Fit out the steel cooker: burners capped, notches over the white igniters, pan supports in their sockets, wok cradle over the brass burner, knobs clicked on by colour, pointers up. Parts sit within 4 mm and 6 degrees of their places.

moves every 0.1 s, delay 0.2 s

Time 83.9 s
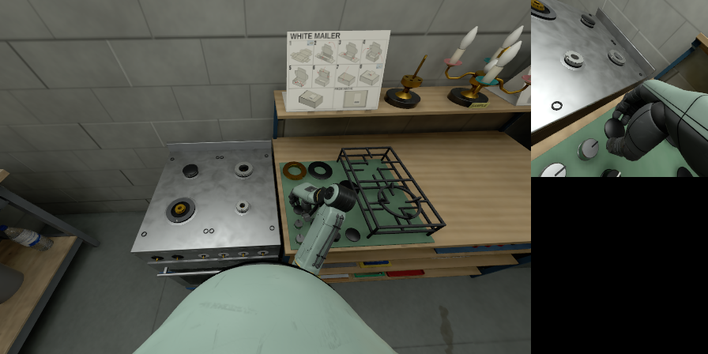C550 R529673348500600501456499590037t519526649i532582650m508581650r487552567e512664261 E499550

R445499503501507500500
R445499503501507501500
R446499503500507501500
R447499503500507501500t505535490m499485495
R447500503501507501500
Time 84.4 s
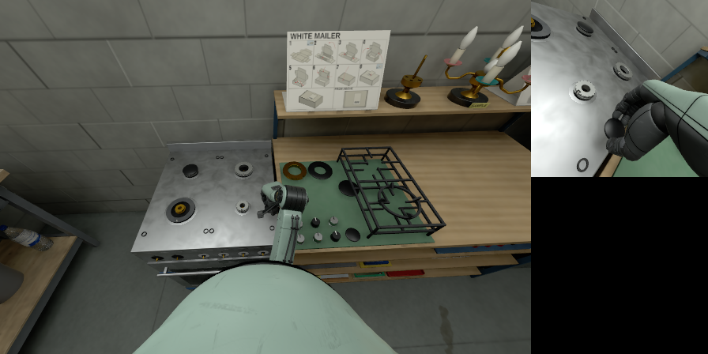C550 R499672350501600501469500595037t519526649i532582650m508581650r487552567e502666255 E499550

R448500502501506501500
R448500503500506501500
R448501503500507500500
R446501503501507500500
R445501503501507501500
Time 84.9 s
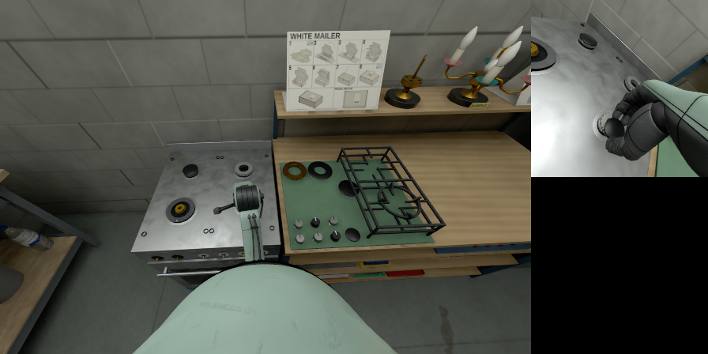C550 R470672352501600501482499598037t520526649i532583650m508581650r487552567e496666255 E499550

R445501503500507501500
R445501503500507501500
R445501503500507501500
R445501503500507501500
R445502503500507500500t503534490
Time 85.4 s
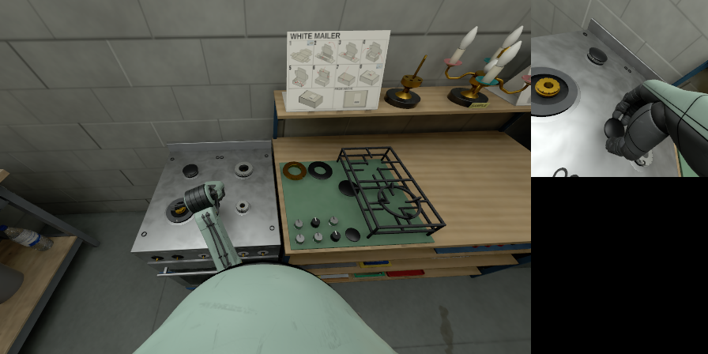C550 R439673353501600501496499600037t520526649i532583650m508581650r487552567e484664263 E499550

R445502503500508500500
R451502502501508501500
R458502502501507501500
R467504502500504501500
R474505501
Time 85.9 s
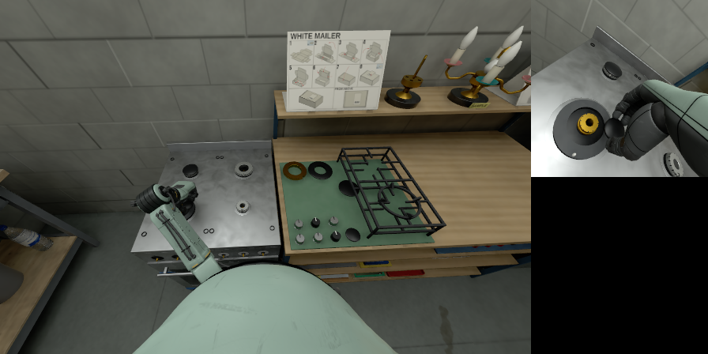C550 R410675354501600501511499599037t520526649i532583650m508581650r487552567e468657270 E499550

R484505501
hold
R500500500
hold
hold
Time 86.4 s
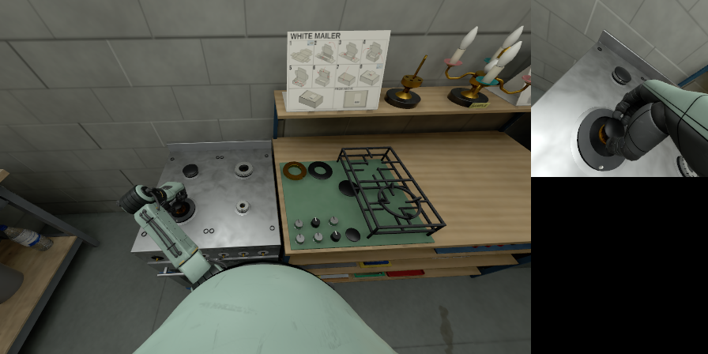C550 R404677355500600501512499599037t520526649i532583650m508581650r487552567e463655272 E499550

hold
R501506500
R502513501
R502514501
R500510500
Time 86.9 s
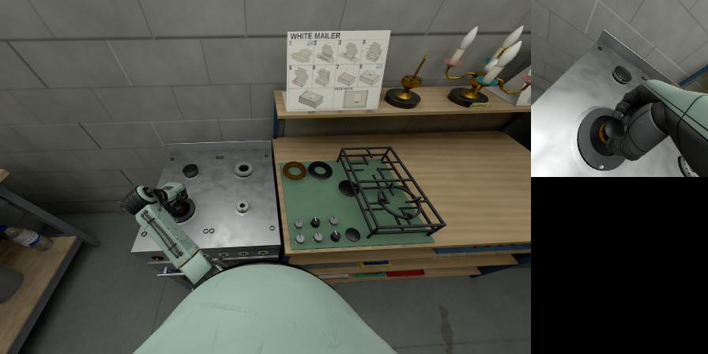C550 R404680355500600501512499599037t520526649i532583650m508581650r487552567e464656271 E499550

R500505500
hold
hold
hold
R500501500500500499500t501518496i498491498m500493498
R500500499t500501500i500499500m500499500
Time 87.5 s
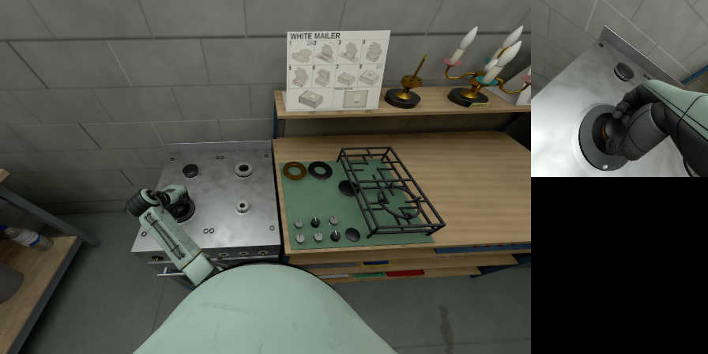C550 R404682355500600501512499599037t520526649i532583650m508581650r487552567e465656270 E499550

Rt500499500i500501500m500501500
hold
Rt500500499i500501500m500501500
R500498500i500501500
R504485500t500496500i500505500m500505500r500500501
R510471499t500498500i500503499m500506499r500498503
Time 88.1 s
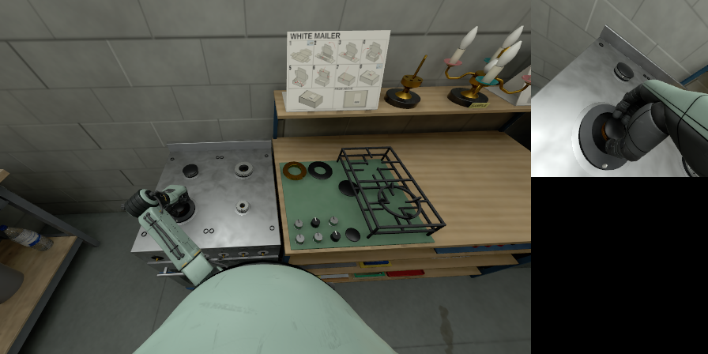C550 R404682355501600501512499599042t520523649i532585650m508583650r487552567e465656270 E499550

R526469496500499500500t500497500i499505499m500507499r500497507
R542476494500498500500t500496500i499506500m500507500r500497508
R551487492500497500500t500493500i499509500m500509500r500499507
R554494492499497500500t500492500i500509500m500509500r500500505
R555498492499497499500i500506500r500500503
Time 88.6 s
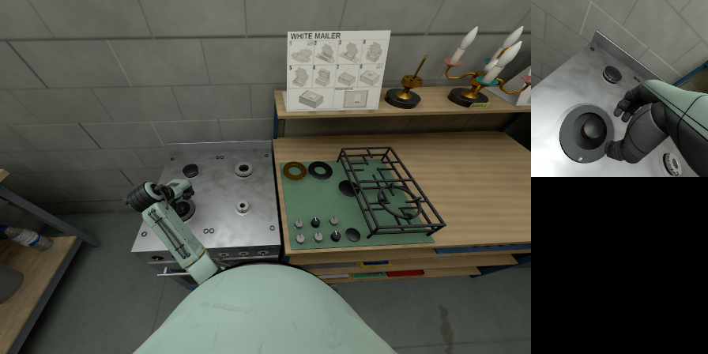C550 R421669353500600502509498600058t520517649i531594650m508594650r487549576e472659269 E499550

R555499492500497499500
R555499491500497499500r500500501
R555499491499497499500
R554499492499497500500
R554499492500498500500
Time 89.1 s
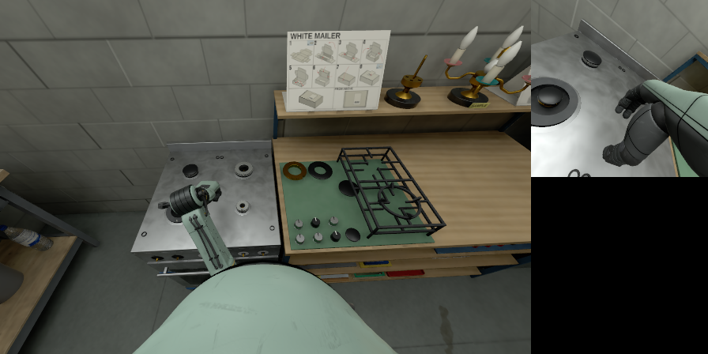C550 R448668348500600502503498600069t520512649i531600650m508600650r487549579e488665259 E499550

R554499492500498499500
R554499492500497499500
R553499492500497499500
R552500492500498499500
R550500492500498499500
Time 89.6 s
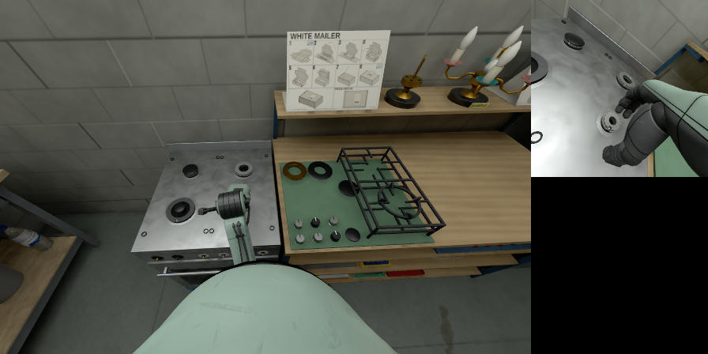C550 R481667344500600502497498600070t520512648i531600650m508600650r487549579e498667249 E499550

R549500492499498499500
R548500493499498499500
R547500494500498500500
R548501493500498500500
R549501492500497499500
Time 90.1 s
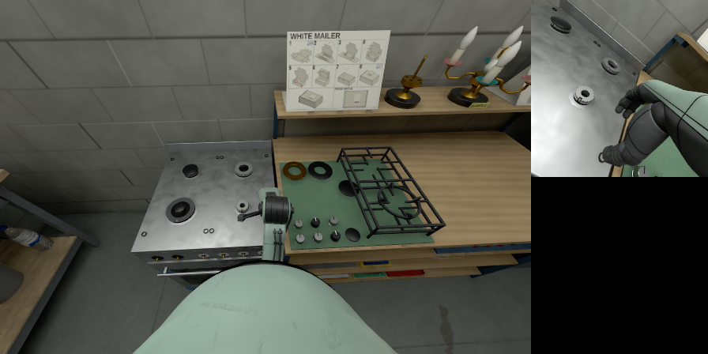C550 R508667340499600502492498600070t520512649i531600650m508600650r487549579e501667246 E499550

R549501492500497499500
R551500493499498499500
R554501492499498499500
R555501492500497499500
R554502492500497499500
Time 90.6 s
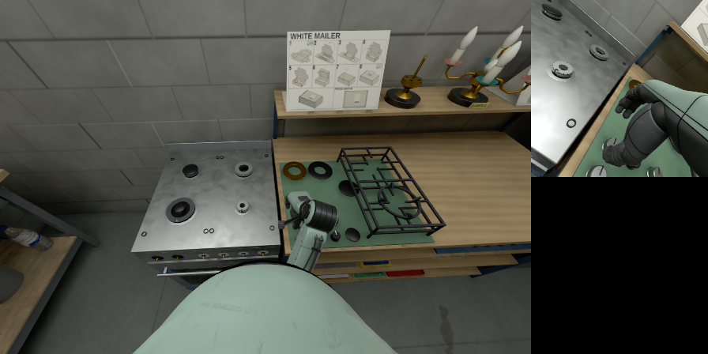C550 R533667336500600502488498599070t520512649i531600650m508600650r487549579e508667251 E499550

R554502492499498499500
R554502492499498500500
R554501492500497500500
R553502492500497499500
R550504492499497499500
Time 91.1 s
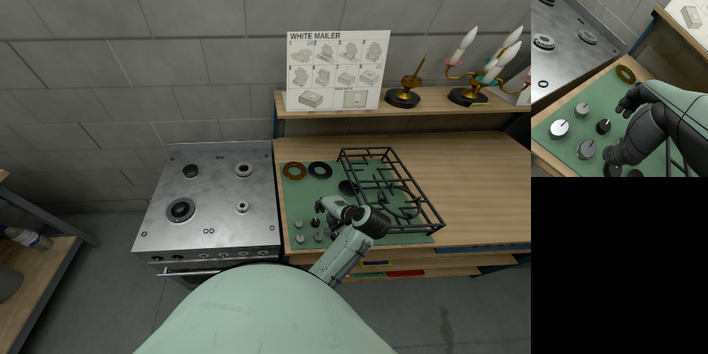C550 R563668331499600502482498598070t520512648i531600650m508600650r487549579e523663258 E499550

R544507493499497499500
R537511494500498499500
R529516496
R519521497
R510520498
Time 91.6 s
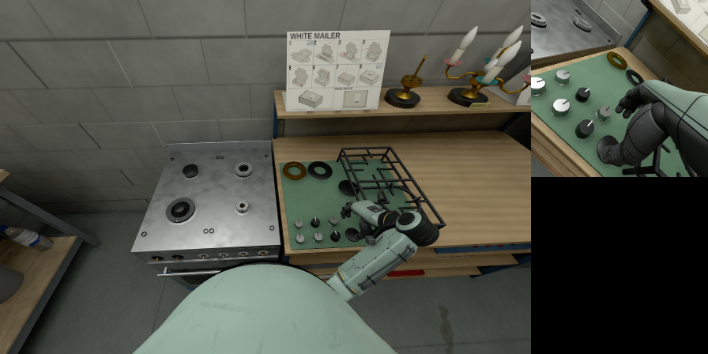C550 R588674328499600502477498597070t520512649i531600650m508600650r487549579e536659260 E499550

R503512499
hold
hold
hold
hold
